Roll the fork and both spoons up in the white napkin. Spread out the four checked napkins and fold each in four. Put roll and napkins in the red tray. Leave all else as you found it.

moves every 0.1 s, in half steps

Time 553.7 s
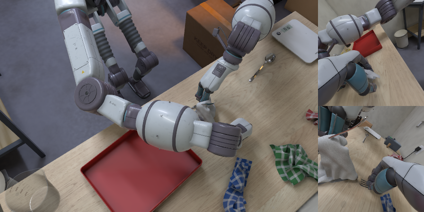C561 R561733344500600499579500561000t519551653i531558652m506559652e445702370 L542722387500600500564500577035t521470653i530415655m506414654e605702503

Rt505523491 L504466498t500499500i500501500m500501500
Rt506525490i498491496m501497499 L504460498t500497499i500501500
Rt506524491i499492496 L504456496t500492498i500504499m500502499
Rt506525490m500497499 L505456492t500501500i500499500m499500500
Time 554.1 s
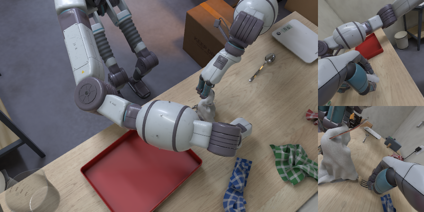C561 R561733344500600500579500561000t518551653i530558652m506560652e445702370 L541712388500600499564500577028t522465652i530418654m506416654e605697502

Ri499491496 L503456488t500498500i500502500m500501500
Rt506527489i498490495m500496498 L499456486t500496500i500503500m500502500e498468482
Rt506526489 L498454482t501492498i500506499m500503499e496464480
L498454480t500495499m500503499
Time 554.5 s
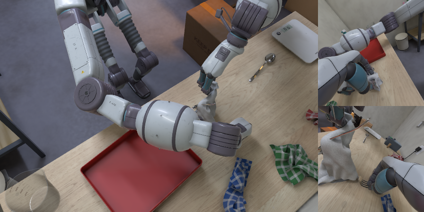C561 R561733344500600499579500561000t517551653i528558652m506561652e445702370 L540700387500600500564500577020t522460652i530421654m506418654e604691498

Rt508530488i501488495m501495498 L498458478t500499500i500501500m500502500
Rt508532486i501486493m501494497 L498464478t499503501i500498501m500500501
Rt507529488i499488495m501495498 L500470478m500500501
Rt505523491i497492497m500497499 L502480482t499508502i500495501m500497501
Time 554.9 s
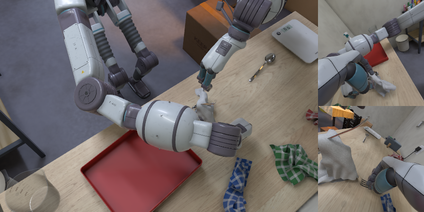C561 R561733344500600499579500561000t517552653i529557652m506561652e445702370 L539691384500600500564500577020t522460652i530421654m506419654e603686493

Rt507526489i500490495m500495498 L503492488
Rt507522492i501494497m500497499 Lt500505501
Rt506520492i500495497
Rt506523491i498492497m501496499
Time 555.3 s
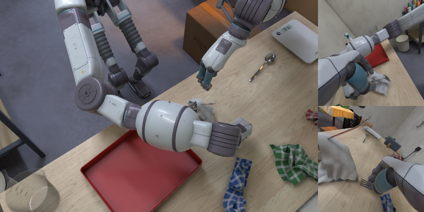C561 R561733344500600499579500561000t517552653i530557652m506561652e445702370 L539689383500600500564500577029t521467653i530417655m506417655e602685492

Rt507526489i499490495m501495498
Rt507529488i499489495
Rt507527489i499491495
R501552494t507528489i498490495
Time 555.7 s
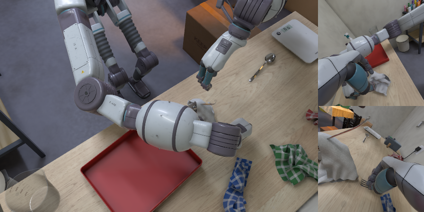C561 R561733344500600499579500561000t517552653i530557652m506561652e445702370 L539689383500600500564500577029t521467653i530417655m506417655e602685492

R503544492
R503534492t508529487i499489494m500494497
R503524492t507523491i500492497m500496499
R503518492t508524490i501491496m500496498
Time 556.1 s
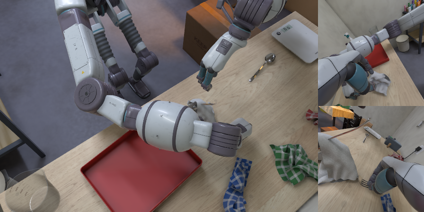C561 R561733344500600499579501561000t516551653i528558652m506561652e445702370 L539689383500600500564500577029t521467653i530417655m506417655e602685492

R501514494t508527489i501490495m501495498
R498512498t507523491i499492496m501496498
R498510498t507526489i499490495m501494497
R500508498t508529487i500488494m500493496
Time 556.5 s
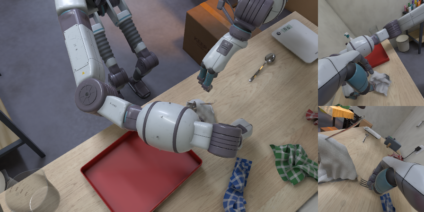C561 R561733343500600500579500561000t516552652i529558652m506563653e445701370 L539690383500600500564500577029t521467653i530417655m506417655e602685492

R500508498i500487494m500492497
R500506498t508530487
Rt509528488i500488494m501493497
Rt508522492i501492497m501495498
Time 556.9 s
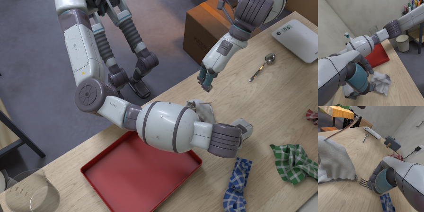C561 R561733343500600500579500561000t515552652i527558652m505562653e445701370 L539690383500600500564500577029t521467653i530417655m506417655e602685492

hold
Rt508521492
Rt506513496i500497499m501498499
Rt506512496i499498499
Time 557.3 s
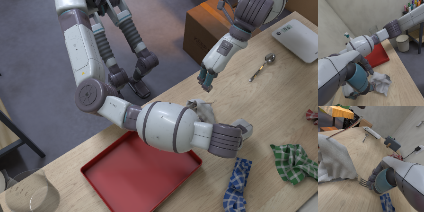C561 R561733343500600500579500561000t517552653i530558653m505563653e445701370 L539690383500600500564500577029t521467653i530417655m506417655e602685492

R500504500t506513496
Rt506516495i499496498m500496499
R500506498t507518493i500494497m500495498
Rt506516495i500495498m501496499
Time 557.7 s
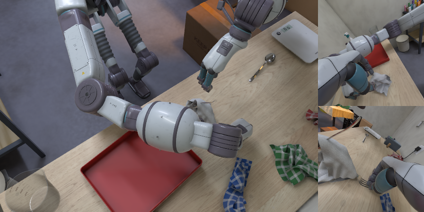C561 R561733343500600500579500561000t517552653i529559653m505563654e445701370 L539690383500600500564500577029t521467653i530417655m506417655e602685492

Rt506514496i500497499m501497499
Rt506515495i499496498
Rt506511496i499498499m500497499
Ri500499499
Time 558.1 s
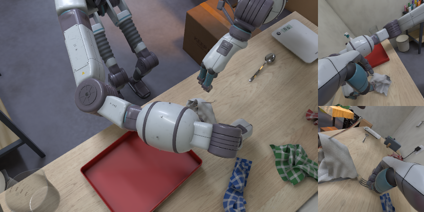C561 R561733343500600500579500561000t517552653i530559653m506563654e445701370 L539690383500600500564500577029t521467653i530417655m506417655e602685492

Rt506514495i500496498
Rt507519493i499493497m501495497
Rt507523491i499490496m501494497
hold
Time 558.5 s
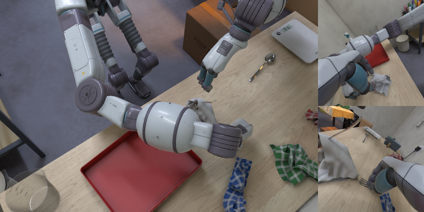C561 R561733343500600500579500561000t517553652i529559653m506563653e445701370 L539690383500600500564500577029t521467653i530417655m506417655e602685492

Rt509533485i499482492m501490495
R500504500i499483492
hold
hold
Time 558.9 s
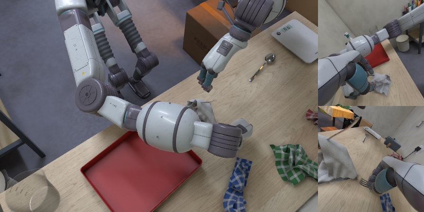C561 R561733343500600500579500561000t516553652i529557653m507563654e445701370 L539690383500600500564500577029t521467653i530417655m506417655e602685492

Rt506511497i500499499m500497499
hold
Rt506512496
Rt506514495i500496498m500496498
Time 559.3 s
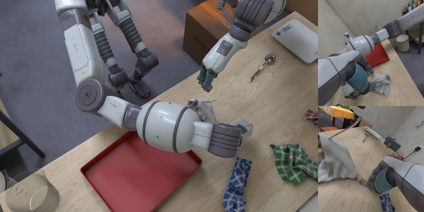C561 R561733343500600500579500561000t516552653i529559653m506564654e445701370 L539690383500600500564500577029t521467653i530417655m506417655e602685492

Rt507515495i500495498m500495498
Rt507518493i500493497m500494497
hold
Rt509532485i499483492m501489495
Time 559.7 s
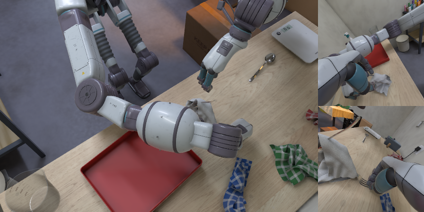C561 R561733343500600500579500561000t517553652i530559653m506564654e445701370 L539690383500600500564500577029t521467653i530417655m506417655e602685492

Ri498482492
hold
Rt506511497i500499499m500496499
Rt506506498i499503500m500498499
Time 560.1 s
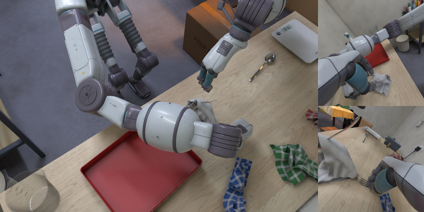C561 R561733343500600500579500561000t517553652i531557653m506564654e445701370 L539690383500600500564500577029t521467653i530417655m506417655e602685492

hold
Rt506512497i499498499m501496498
Rt508525490i499488495m501492496
Rt507523491i499489495
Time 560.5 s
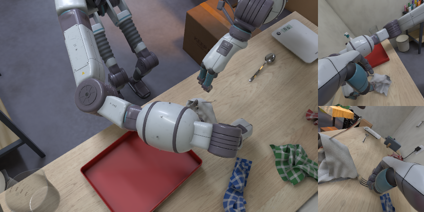C561 R561733343500600500579500561000t516553652i530559653m506564654e445701370 L539690383500600500564500577029t521467653i530417655m506417655e602685492

Rt506513496i500496498m500495498
Rt509531485i499482491m501489494
Rt507512496i500496499m501495498
Rt509531485i499482492m502489494
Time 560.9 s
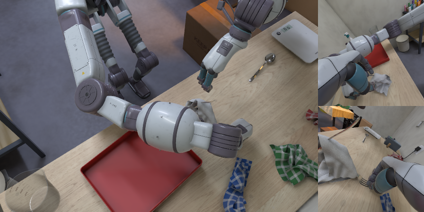C561 R561733343500600500579500561000t516554652i530558652m505564654e445701370 L539690383500600500564500577029t521467653i530417655m506417655e602685492

Rt506510497i500498499m501496498
Rt506509497i500499499
Rt506510497
Rt507515495i499495498m500494497
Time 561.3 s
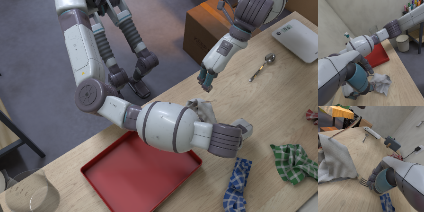C561 R561733343500600500579500561000t516553652i530559653m506565655e445701370 L539690383500600500564500577029t521467653i530417655m506417655e602685492

Rt507517494i499493497m501493497
Rt507516494i499494497m501494497
Rt507514495i500495497
Rt507516494i500494497
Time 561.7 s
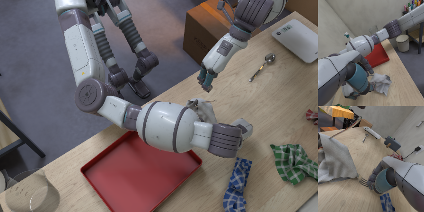C561 R561733343500600500579500561000t516554652i530559653m506565655e445701370 L539690383500600500564500577029t521467653i530417655m506417655e602685492

Rt508521492i499490496m501492496
Rt508523490i499489495m501491495
Rt507521492i499490496m500491496
Rt509531486i499483492m500488494
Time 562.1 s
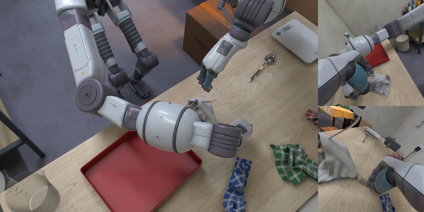C561 R561733343500600500579500561000t516554652i530558653m506565654e445701370 L539690383500600500564500577029t521467653i530417655m506417655e602685492

Ri499482492m501488494
hold
hold
Rt506502500i501504501m500497499
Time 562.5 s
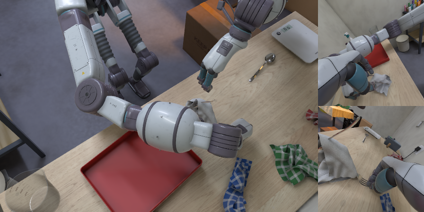C561 R561733343500600500579500561000t515555652i529557653m506565655e445701370 L539690383500600500564500577029t521467653i530417655m506417655e602685492

Rm500498499
hold
Rt507509497i500498499m501495498
Rt507513496i499495498m501493497
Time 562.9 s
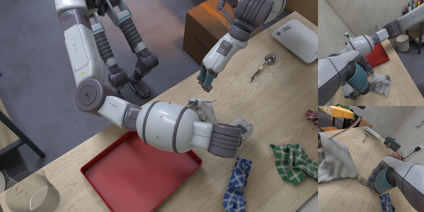C561 R561733343500600500579500561000t516554652i530559653m505566655e445701370 L539690383500600500564500577029t521467653i530417655m506417655e602685492

R500510500t507514495
R500512498t507513496
R498514498t507512496i500497498m501494497
R500516498
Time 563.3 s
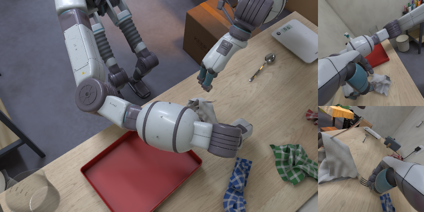C561 R561733343500600500579500561000t516554652i530558653m506565655e445702370 L539690383500600500564500577029t521467653i530417655m506417655e602685492

Rt507513496i500496498
R498516498t507518493i499492497m500492496
Rt507520493
R498518498t509531485i498483492m501487493
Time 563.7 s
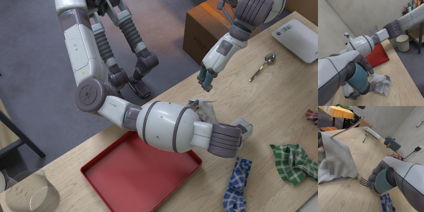C561 R561733343500600500579500561000t516554652i530558652m505565655e445702370 L539690383500600500564500577029t521467653i530417655m506417655e602685492

Ri499483492
hold
Rt509530486
hold
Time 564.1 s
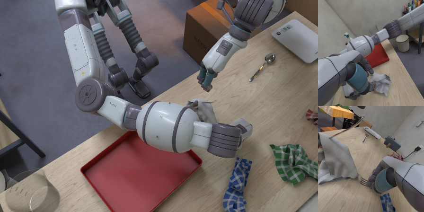C561 R561733343500600500579500561000t515555652i529556652m506566655e445702370 L539690383500600500564500577029t521467653i530417655m506417655e602685492

hold
L505492490503500508500t500496500i500503500m500503500
Rt507505499i500502500m500496498 L510484481506502519500i500502500m500501500
Ri500503500 L515480473510502527500t501490498i500506499m500503499
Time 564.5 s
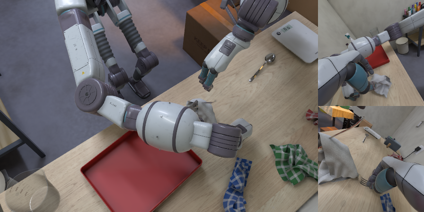C561 R561733343500600500579500561000t515555652i529556652m505566655e445702370 L539688381494600502564502577025t521464653i530419655m506419655e601686490

Rt507507498i500501500 L515480469511502531500t500499500i500501500m500501500
R500520498t508516495i500495498m501492497 L515480465511500531500i500501500m500502500
Rt508520492i500492497m501491496 L515486465511500531500
R500518498t508516495i499495498m501493497 L515492465509500529500
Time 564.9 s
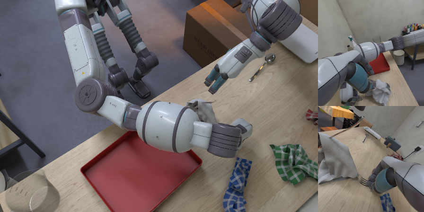C561 R561733343500600500579500561000t516555652i530557652m505565655e445702370 L541683376472595510563511577021t521463653i530421654m506420654e598688484

Rt507511496i499498499m501494497 L515502467508500525500
L515508467508498523500
L515516467508496523500
Rt508517494i500495497m501492496 L515518467508494521500e487516485
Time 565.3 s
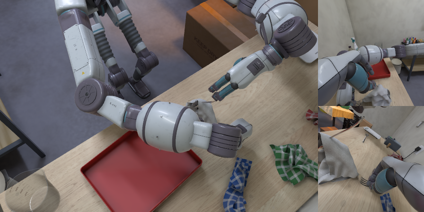C561 R561733343500600500579500561000t515554652i530557652m505565655e445702370 L543683369455588515560517578022t521463653i530421654m506421654e594693479

Rt508521492i499493496m501491496 L515520467506494519500e489514487
Rt508522491i499492496 L511520473504494516500
Rt509523490i499490495m501490495 L506522476505496515500
L505520484
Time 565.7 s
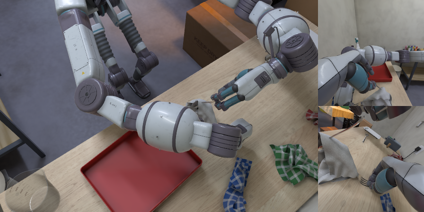C561 R561733343500600500579500561000t515555651i529557652m505566655e445702370 L545687364444581517555521581022t521463653i530421654m506421654e592696476

Rt509524490 L503518490502498504500
Rt510530486i499484493m501487494 L498520496
L496522500
L494524501
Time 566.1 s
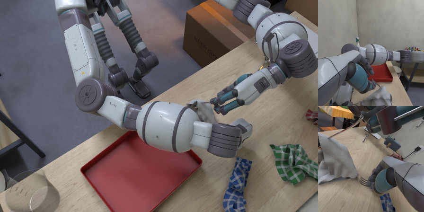C561 R561733343500600500579500561000t515556651i530555652m504565654e445702370 L544690363442580517554521582022t521463653i530421654m506421654e591699476

L494524503
R498518496 L491524505
L491526507
L489528509
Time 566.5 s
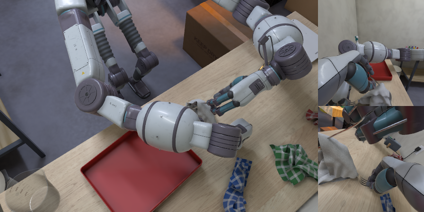C561 R561733343501600499579500561000t516556651i530555652m504565654e445702370 L542695365442580517554521582022t521463653i530421654m506421654e592703478

L489528509
L489526509e508510517
R500520496 L489526511e508510517
L491522511500500500500e505516515
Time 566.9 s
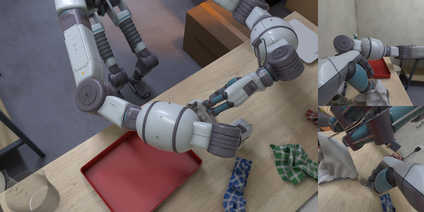C561 R561733343501600500579500561000t516556651i530555652m504565654e445702370 L540700367442580517554521582022t521463653i530421654m506421654e593706482

L491522509e503518512
L491520507
L491520509
L493516507
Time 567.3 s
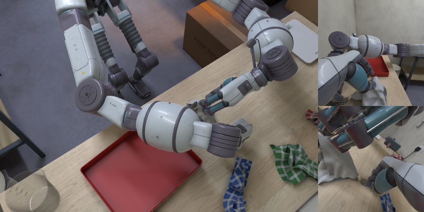C561 R561733343501600500579500561000t516556651i530555652m504565654e445702370 L537704370443580517554521582022t521463653i530421654m506421654e594709484

L495512506
L498508502
hold
hold
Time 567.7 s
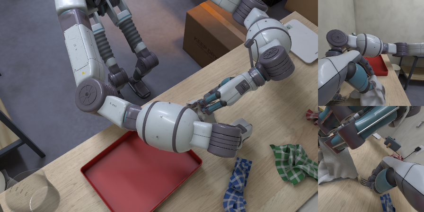C561 R561733343501600500579500561000t516556651i530555652m504565654e445702370 L536705371443580517554521582022t521463653i530421654m506421654e594710486

hold
hold
L502502498
L500500500
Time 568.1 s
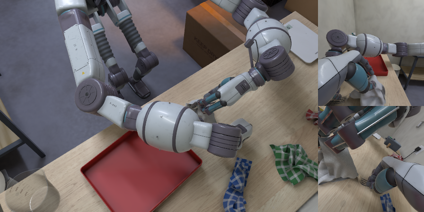C561 R561733343501600500579500561000t516556651i530555652m504565654e445702370 L536705371443580517554521581022t521463653i530421654m506421654e594710486

L500500500
hold
hold
hold
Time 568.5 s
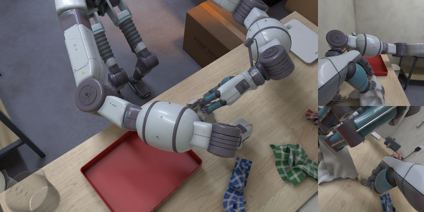C561 R561733343501600500579500561000t516556651i530555652m504565654e445702370 L536705372443580517554521582022t521463653i530421654m506421654e595710486

hold
hold
hold
hold
